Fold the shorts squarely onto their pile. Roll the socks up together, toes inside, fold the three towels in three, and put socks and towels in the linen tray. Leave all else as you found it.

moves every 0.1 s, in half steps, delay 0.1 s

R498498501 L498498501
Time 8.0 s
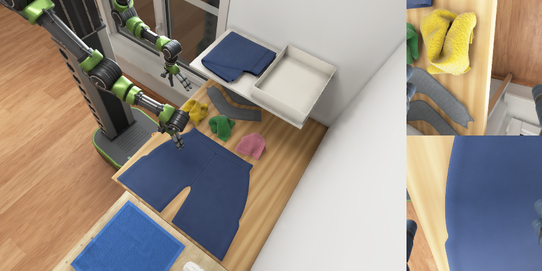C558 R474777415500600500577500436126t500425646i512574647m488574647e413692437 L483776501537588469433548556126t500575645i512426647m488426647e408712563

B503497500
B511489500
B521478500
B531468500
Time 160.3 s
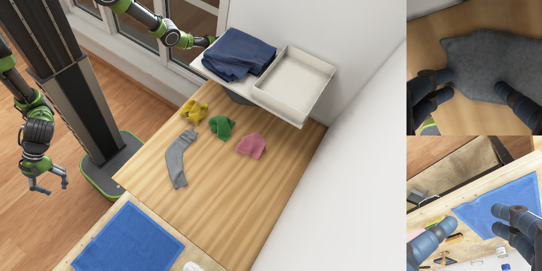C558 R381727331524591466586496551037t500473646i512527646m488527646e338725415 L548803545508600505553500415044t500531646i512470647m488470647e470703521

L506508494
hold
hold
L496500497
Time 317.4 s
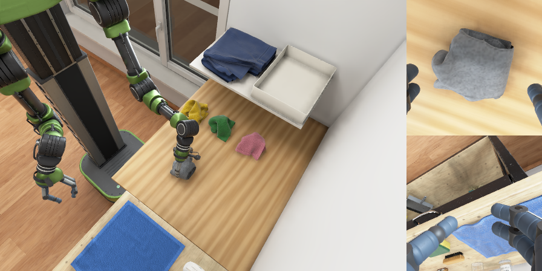C558 R381751331524591466586496551037t500473646i512527646m488527646e338748415 L492787387503600506462507408122t500570646i512431647m488431647e440742464

hold
L498498501
hold
L498502501
L499510503
L499520503502500499500
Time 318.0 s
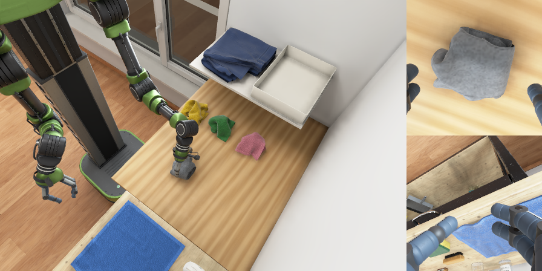C558 R381751331524591466586496551037t500473646i512527646m488527646e338748415 L492787387503600507462507408122t500570646i512431647m488431647e440742464

L499532503
L499540503503500498500
L499544503
L499544503503500498500
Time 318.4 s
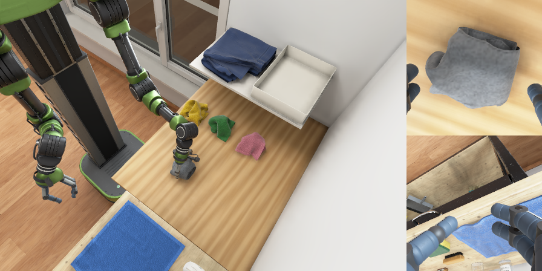C558 R381751331524591466586496551037t500473646i512527646m488527646e338748415 L492794387504600508462509408122t500570646i512431647m488431647e440742464

L499544503
L501540502502500499500
L500532504502500499500
L499522503
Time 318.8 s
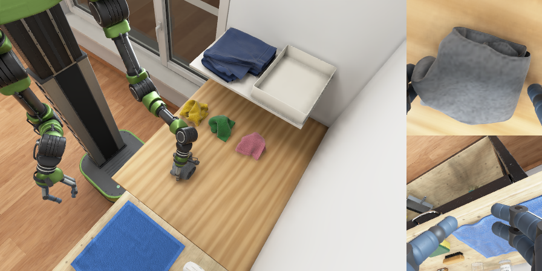C558 R381751331524591466586496551037t500473646i512527646m488527646e338748415 L492801387504599510463511408122t500570646i512431647m488431647e440742464

L499512503
hold
hold
hold
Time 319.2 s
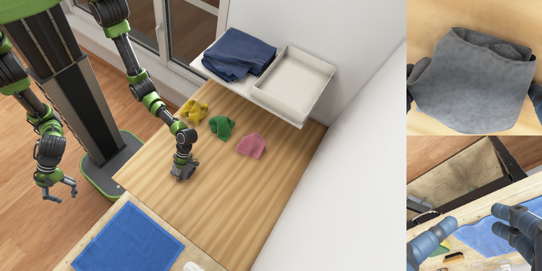C558 R381751331524591466586496551037t500473646i512527646m488527646e338748415 L492802388505599510462511408122t500570646i512431647m488431647e440742464

hold
hold
hold
L501498502
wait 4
L498500501
Lt500492500i500507500m500508500
L497500499502500499500t500489500i500511500m500512500
L499498498t500489500i500511500m500511500
L498498497t500490499i500510499m500511499
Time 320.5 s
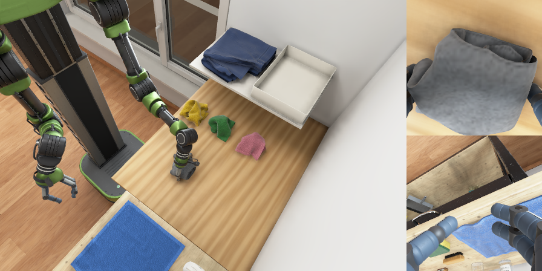C558 R381751331524591466586496551037t500473646i512527646m488527646e338748415 L492802387505599511463512408106t500562646i512439647m488440647e440742463

L498498497t500489500i500510500m500511500
L496498497502500499500t500489500i500511500m500512500
L496498497t500488500i500512500m500513500
L496498497502500499500t500489500i500511500m500512500
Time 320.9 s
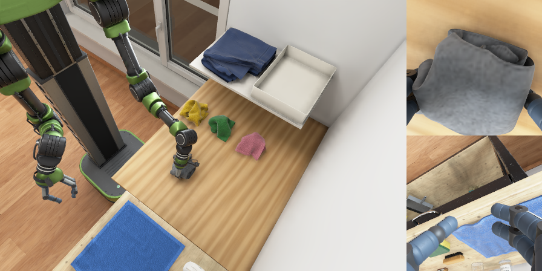C558 R381751331524591466586496551037t500473646i512527646m488527646e338748415 L492802387505599511463513408081t500550646i512450647m488452647e440742463

L498498497502500499500t500489500i500511500m500512500
L498498497t500488500i500512500m500512500
L498498497502500499500t500488500i500512500m500512500
L496500497t500488500i500512500m500512500
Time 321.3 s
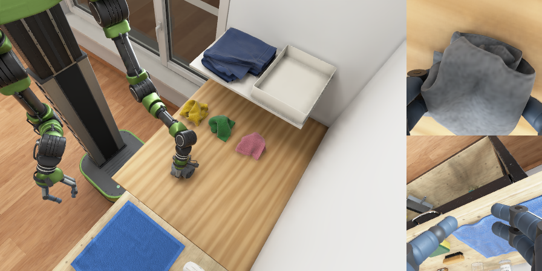C558 R381751331524591466586496551037t500473646i512527646m488527646e338748415 L492802386506599512463514408055t500537646i512463647m488466647e440742462

L496500497503500498500t500489500i500512500m500506500
Lt500494500i500506500m500505500
L497498499t500495500i500506500m500505500
L496498497502500499500t500493498i500506499m500506499
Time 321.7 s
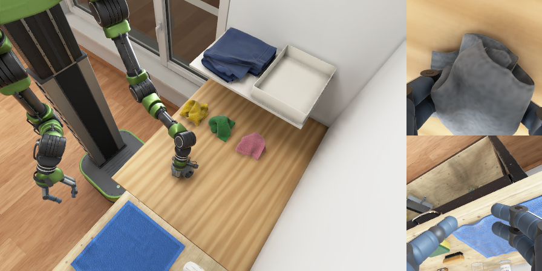C558 R381751331524591466586496551037t500473646i512527646m488527646e338748415 L492802385507599514463515408037t500527646i512473647m488473647e440741461

L498500497503500498500t500481493i500515496m500515496
L498500497t500473489i500521493m500520493
L498500497504500500500t500482493i500515495m500514495
L496500497504500500500t500493499i500508498m500507499
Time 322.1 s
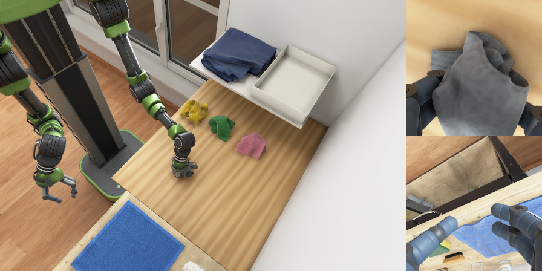C558 R381751331524591466586496551037t500473646i512527646m488527646e338748415 L491802385507598516463517409014t500513642i512482645m488484644e441741460

L496498497503500498500t500497500i500505499m500504500
L496498497503500498500t500499501i500503500m500502501
L498498497503500498500t500500501m500502500
L498500497505500497500t500500501i500503500m500501500
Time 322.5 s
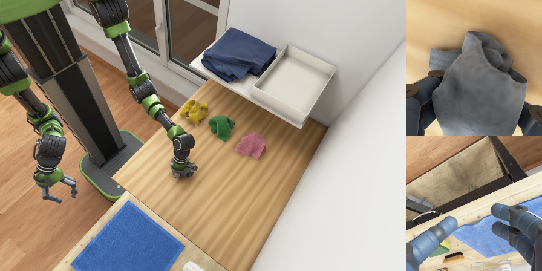C558 R381751331524591466586496551037t500473646i512527646m488527646e338748415 L491802384508598518463520409018t500516644i512480646m488482646e441740458

L498500497505500497500
L496500497505500497500t500499500i500503500m500501500
L496500497505500497500t500499500i500502499
L496500497508500498500m500501500
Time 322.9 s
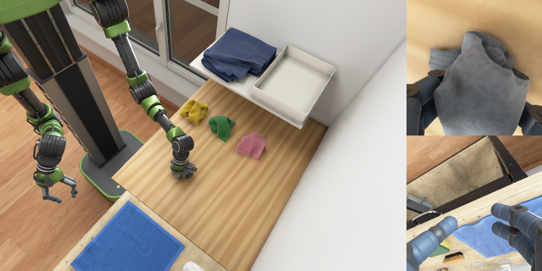C558 R381751331524591466586496551037t500473646i512527646m488527646e338748415 L491802383509597522464524410020t500518645i512480647m488481647e441740457

L496500497508500498500t500499500
L498498497508500498500t500499500
L498498497509500495500t500499500i500502500m500501500
L498500497510500494500t500499500
